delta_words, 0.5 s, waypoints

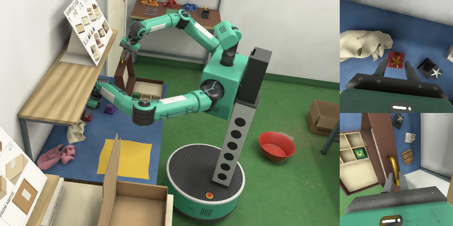R -158 976 1774, -35 94 2, -93 -35 5, 16. L -317 1180 1469, -34 94 2, 4 -1 100, 50. Base. Camera 2007, 8 61 79, 99 -13 0

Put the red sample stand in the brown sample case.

L up 1 tipaway 0 close 50 B500500500
